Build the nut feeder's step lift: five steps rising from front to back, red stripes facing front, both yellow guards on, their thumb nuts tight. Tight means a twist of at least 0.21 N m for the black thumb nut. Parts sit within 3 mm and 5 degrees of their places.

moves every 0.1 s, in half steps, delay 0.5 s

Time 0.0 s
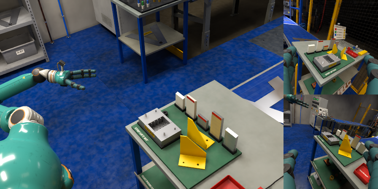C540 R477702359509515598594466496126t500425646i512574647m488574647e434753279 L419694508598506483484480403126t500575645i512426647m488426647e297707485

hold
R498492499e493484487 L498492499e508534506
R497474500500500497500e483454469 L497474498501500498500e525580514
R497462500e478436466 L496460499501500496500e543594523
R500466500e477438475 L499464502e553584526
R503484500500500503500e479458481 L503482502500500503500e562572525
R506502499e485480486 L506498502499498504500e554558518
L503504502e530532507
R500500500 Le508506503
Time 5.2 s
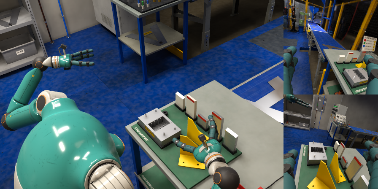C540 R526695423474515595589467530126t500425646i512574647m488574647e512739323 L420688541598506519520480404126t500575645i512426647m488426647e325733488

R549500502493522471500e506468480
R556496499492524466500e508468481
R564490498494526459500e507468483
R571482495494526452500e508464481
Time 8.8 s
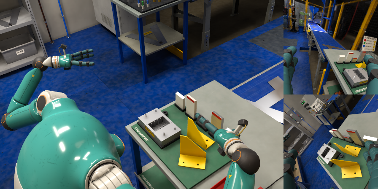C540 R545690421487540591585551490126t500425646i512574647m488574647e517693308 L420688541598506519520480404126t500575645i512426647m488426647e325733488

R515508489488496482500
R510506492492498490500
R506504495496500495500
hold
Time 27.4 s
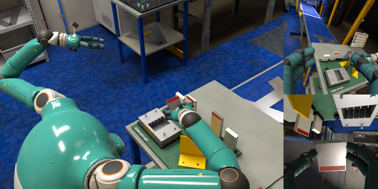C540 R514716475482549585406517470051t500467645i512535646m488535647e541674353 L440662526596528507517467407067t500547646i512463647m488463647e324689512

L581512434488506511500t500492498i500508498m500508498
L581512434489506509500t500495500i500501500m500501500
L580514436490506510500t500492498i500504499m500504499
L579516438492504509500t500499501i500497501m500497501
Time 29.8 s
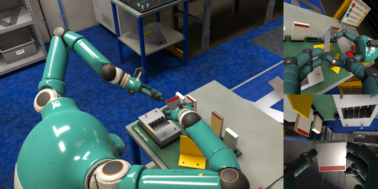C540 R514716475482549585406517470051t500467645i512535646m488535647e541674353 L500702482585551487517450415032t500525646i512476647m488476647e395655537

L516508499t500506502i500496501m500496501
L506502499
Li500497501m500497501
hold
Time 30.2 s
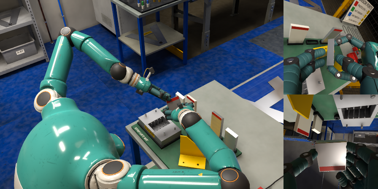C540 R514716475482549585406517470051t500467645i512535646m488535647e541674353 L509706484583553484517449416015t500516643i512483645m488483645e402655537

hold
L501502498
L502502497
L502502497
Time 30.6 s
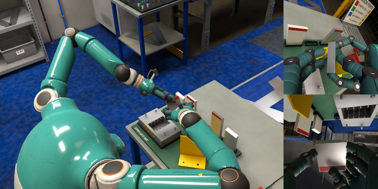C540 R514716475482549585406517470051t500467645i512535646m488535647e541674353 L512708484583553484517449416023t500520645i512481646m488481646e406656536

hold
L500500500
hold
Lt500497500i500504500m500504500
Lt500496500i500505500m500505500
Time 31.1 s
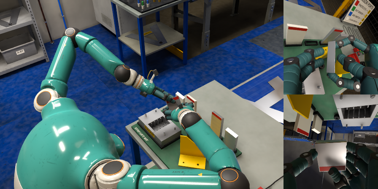C540 R514716475482549585406517470051t500467645i512535646m488535647e541674353 L512708484583553484517449416025t500521645i512480647m488480647e407656536

Lt500496500i500505500m500505500
Lt500496500i500505500m500505500
Lt500496500i500505500m500505500
Lt500496500i500505500m500505500
Lt500501500i500501500m500501500
Lt500490495i500509496m500509496
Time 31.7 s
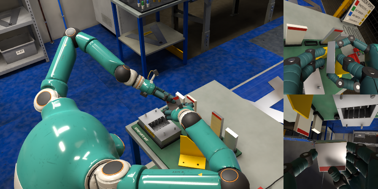C540 R514716475482549585406517470051t500467645i512535646m488535647e541674353 L513708483583553484517449416020t500519645i512482647m488482647e407656536

Lt500478489i500517492m500517492
Lt500471483i500523488m500523488
Lt500472484
Lm500523488
Li500523489
L500498500498500499500
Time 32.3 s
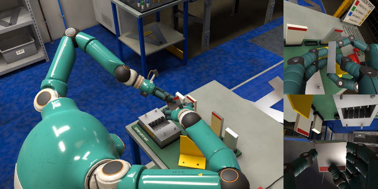C540 R514716475482549585406517470051t500467645i512535646m488535647e541674353 L513708484583553485517449416011t500515645i512487647m488487647e407656536

hold
hold
hold
L498500499
R500502500t500517496i500486498m500485497
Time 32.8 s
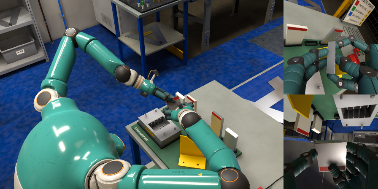C540 R514716475482549585406517470051t500467645i512535646m488535647e541674353 L513709483583553485517449416008t500513644i512488646m488488646e407656536

Rt500499500i500499500m500499500
R500500500t500498500i500501500m500501500
Rt500498500i500502500m500502500
Rt500497500i500503500m500503500
Rt500491500i500507500m500507500
Rt500489501i500510500m500510500
Ri500507500m500506500
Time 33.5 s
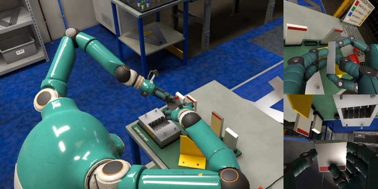C540 R514716475482549585406517470053t500466645i512536647m488536647e541674353 L513709483584553484517448416008t500513644i512488646m488488646e407657536

Rt500496500i500503500
hold
hold
hold
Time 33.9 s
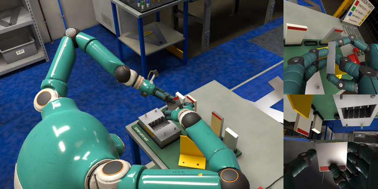C540 R514716475482549585406517470062t500461645i512540647m488540647e541674353 L513709483584553484517448416008t500513644i512488646m488488646e407657536

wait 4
R501494491
R505484475
R509478458e482472456
R512476450
R517478454497496498500
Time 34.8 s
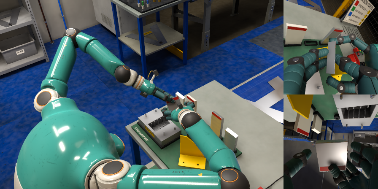C540 R514716475482549585406517470076t500453645i512547647m488546647e541674353 L513709483584553484517448416008t500513644i512488646m488488646e407657536

R520482460491488496500
R522484464483478493500
R526486462473462489500
R530486460467450485500
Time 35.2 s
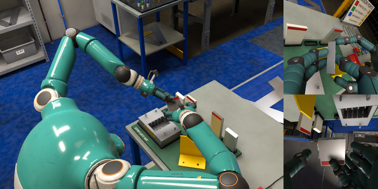C540 R515713470482549585406517471076t500453645i512547647m488546647e539671348 L513709483584553484517448416008t500513644i512488646m488488646e407657536

R530486463466444479500
R529488464468442473500
R527490468471442468500
R526492469472442464500
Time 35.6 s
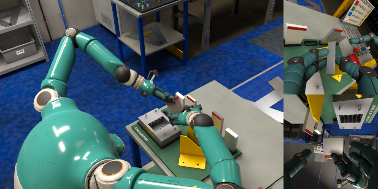C540 R520709461477555580409518462076t500453645i512547647m488546647e536669339 L513709483584553484517448416008t500513644i512488646m488488646e407657536

R525492471474442460500
R525494471480442458500
R523494470486442457500
R523494470490442454500
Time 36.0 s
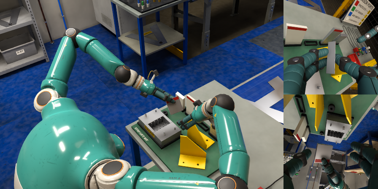C540 R526707452461576552435517426076t500453645i512547647m488546647e539669347 L513709483584553484517448416008t500513644i512488646m488488646e407657536

R521494469496442453500
R521494469501442452500
R523492467507442454500
R522494464512442457500
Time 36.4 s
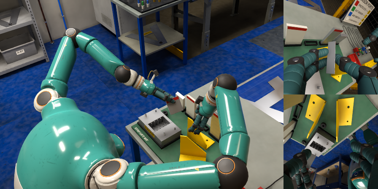C540 R532705444469593521478515404076t500453645i512547647m488546647e540665358 L513709483584553484517448416008t500513644i512488646m488488646e407657536

R523496463517442461500
R524494461521442461500e466502404
R527494460525444464500
R528496459530444467500
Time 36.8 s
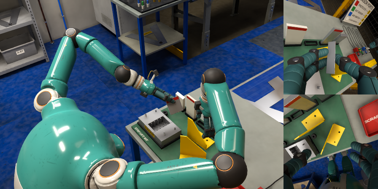C540 R538704437496599510526511404076t500453645i512547647m488546647e539662357 L513709483584553484517448416008t500513644i512488646m488488646e407657536

R529496457534442472500
R530494455533444477500
R532494457531452480500
R531496461529458486500
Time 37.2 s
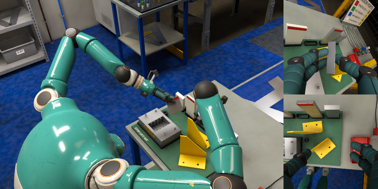C540 R544703430519594527568507427076t500453645i512547647m488546647e534663340 L513709483584553484517448416008t500513644i512488646m488488646e407657536

R529496464524464490500 Lt500474485i500524488
R526496469520472492500
R517496478513482495500
hold
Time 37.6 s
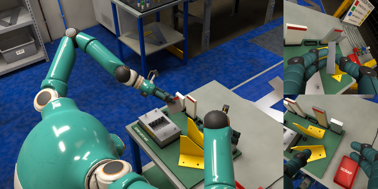C540 R550702421520580556593504463076t500453645i512547647m488546647e519664316 L513709483584552484517448416008t500513644i512488646m488488646e407657536

hold
R499500502500500500500
hold
hold
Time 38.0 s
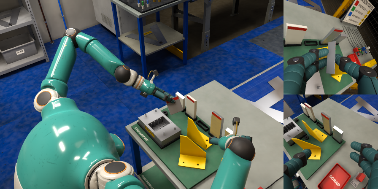C540 R556701414508567574599501489076t500453645i512547647m488546647e509663308 L513709483584553484517448416008t500513644i512488646m488488646e407657536

hold
L494498501502504501500
L484502501507514505500
L477506501510522507500
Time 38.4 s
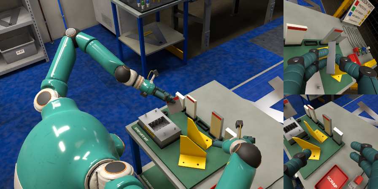C540 R557700413506564576600500492076t500453645i512547647m488546647e508663308 L513709483584553484517448416008t500513644i512488646m488488646e407657536

L474510502511526505500
L476512503512530503500
L477512501514530505500
L481510504514528505500
L483510503515528503500
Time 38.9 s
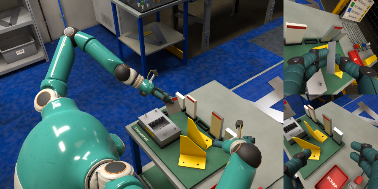C540 R557700413506564576600500492076t500453645i512547647m488546647e508663308 L511709483581555480512452413008t500513644i512488646m488488646e405655536

L484510501514530500500
L484510501514530500500
L482510502517532500500
L474514502524542497500
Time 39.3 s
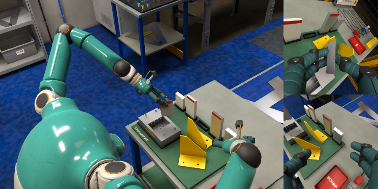C540 R556700413506564576600500492076t500453645i512547647m488546647e508663308 L505712483573561469494460408008t500513644i512488646m488488646e401650534

L468520500528554495500e493528514
L463526501528562490500e495514507
L458528501528564488500e494500501
L461528500525556485500e493504503
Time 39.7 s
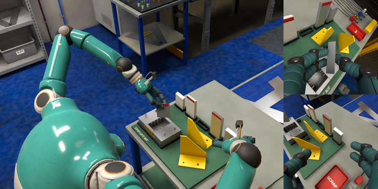C540 R556700413506565576600500492076t500453645i512547647m488546647e508663308 L501715483564566460474470408008t500513644i512488646m488488646e400653536

L465530498519544486500e493504503
L474530499511526491500
L487530501
L494524501500502500500
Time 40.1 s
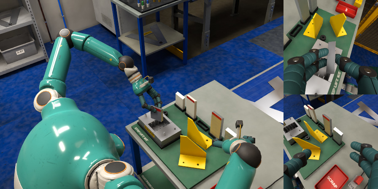C540 R557700413506564576600500492076t500453645i512547647m488546647e508663308 L494720483548572450437489423008t500513644i512488646m488488646e399658538

L498510499
hold
hold
L500498500
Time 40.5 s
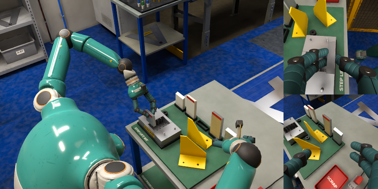C540 R556700413506564576600500492076t500453645i512547647m488546647e508663308 L487727483541574447419503442008t500513644i512488646m488488646e397659539

hold
hold
hold
hold
L500496500
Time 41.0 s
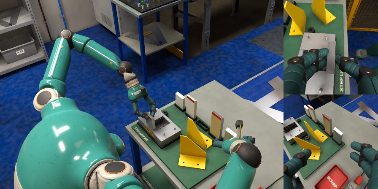C540 R556700413506564576600500492076t500453645i512547647m488546647e508663308 L487730483540574447418503442008t500513644i512488646m488488646e398660539

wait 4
L504500501501502503500
L509504501502502504500
L509504501504500505500
L509504501504500505500
L507504500502500504500
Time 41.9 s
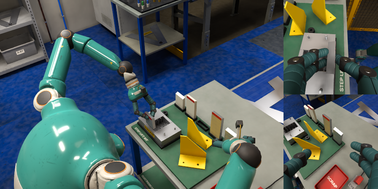C540 R556700413506564576600500492076t500453645i512547647m488546647e508663308 L487730483540574447418503442008t500513644i512488646m488488646e398660539

L504508501
L500510500
L499510502
L497508501
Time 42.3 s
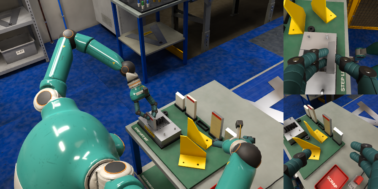C540 R557700413506565576600500492076t500453645i512547647m488546647e508663308 L488731483537577448418501443008t500513644i512488646m488488646e401659539

L500508500
L500510500
L500510500
L498508499
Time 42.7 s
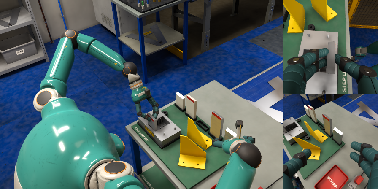C540 R557700413506565576600500492076t500453645i512547647m488546647e508663308 L489733483536577448418500443008t500513644i512488646m488488646e403659538

L498508499
L500510500
L499510502
L499508502
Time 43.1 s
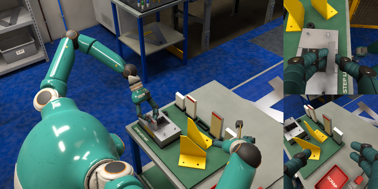C540 R557700413506565576600500492076t500453645i512547647m488546647e508663308 L489736483536577448418500443008t500513644i512488646m488488646e404660538

L500508500
L498510499
L497510501
L499510502
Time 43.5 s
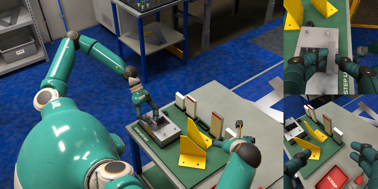C540 R557700413506565576600500492076t500453645i512547647m488546647e508663308 L489738483536577448418501443008t500513644i512488646m488488646e405661538

L500510500
L498508499
L498508499
L498506499t500474486i500524487m500524488
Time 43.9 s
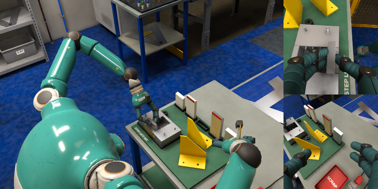C540 R557700413506565576600500492076t500453645i512547647m488546647e508663308 L489740483537577448418501443008t500513644i512488646m488488646e406662539

hold
hold
hold
L500500500500500500500
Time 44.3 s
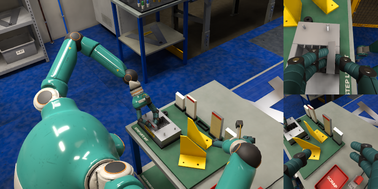C540 R557700413506565576600500492076t500453645i512547647m488546647e508663308 L489743483537577448418501443008t500513644i512488646m488488646e407663539

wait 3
Lt500480490i500519491m500518491
Lt500493498i500507498m500506498
Lt500501500i500499500m500499500
Lt500502500i500498500m500498500
Lt500503500i500497500m500497500
Lt500504500i500497500m500496500
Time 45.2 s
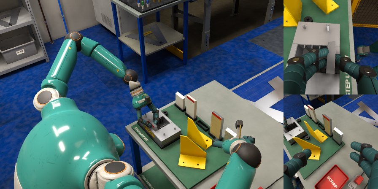C540 R556700413506564576600500492076t500453645i512547647m488546647e508663308 L489743483537577448418501443008t500513644i512488646m488488646e407663539

Lt500508500i500491500m500492500
hold
Lt500504501
Lt500502501i500498500
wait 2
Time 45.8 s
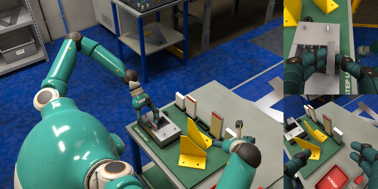C540 R556700413506564576600500492076t500453645i512547647m488546647e508663308 L489743483537577448418501443015t500517645i512485647m488484646e407663539

L499498502
L495486507
L491472513
L488460518
L491452520499500502500
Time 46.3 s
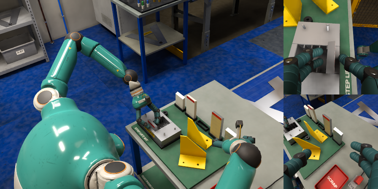C540 R556700413506564576600500492076t500453645i512547647m488546647e508663308 L489743483537577448418501443030t500524646i512477647m488478646e407663539

L498436525
L501422530
L502416533
L501420530502500501500
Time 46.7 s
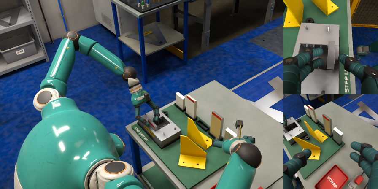C540 R556700413506564576600500492076t500453645i512547647m488546647e508663308 L488739485537577448418501443030t500524646i512477647m488478646e404662539

L500436524
L501456516
L502478508
hold
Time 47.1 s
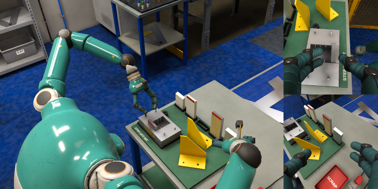C540 R556700413506564576600500492076t500453645i512547647m488546647e508663308 L487723491537577448418500443030t500524646i512477647m488477646e397659539

hold
hold
hold
hold
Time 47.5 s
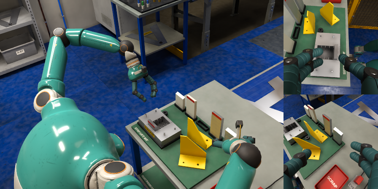C540 R556700413506564576600500492076t500453645i512547647m488546647e508663308 L487711495536577448418500443030t500524646i512477647m488477646e393656538

L500504500
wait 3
L502500501
L501500503500498500500
L498498506499496502500
